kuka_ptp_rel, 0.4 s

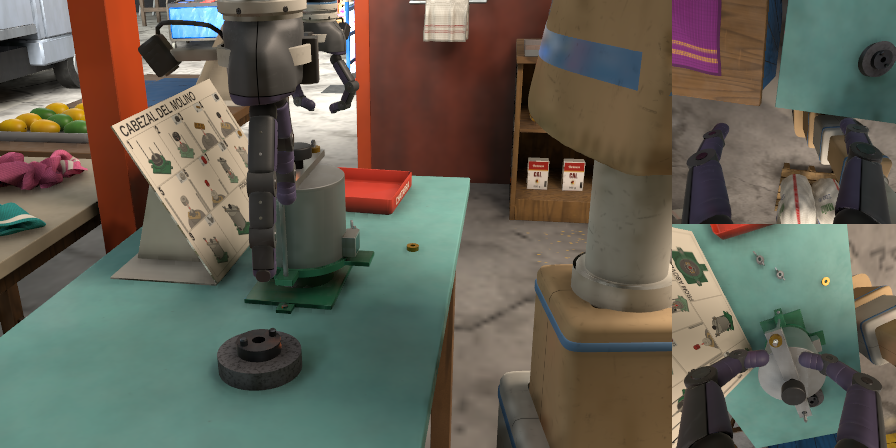R joints 114 45 -120 100 -74 14 -6, 397 -353 259, 0 0 -100, -85 52 0, 30, tips 0 -24 130, 0 23 131. L joints 122 44 -115 101 -83 21 -126, 392 339 328, 0 0 -100, 0 -100 0, 126, tips 0 75 146, 0 -74 147. Torso joints 601. Base. Camera 323 855 522, 4 -93 -36, -100 -4 -3

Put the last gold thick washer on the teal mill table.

R: PTP_REL {A1 -6.36, A2 -2.19, A3 -1.23, A4 -4.94, A5 4.83, A6 -3.01, A7 -0.65}
R: GRIP(30.1)
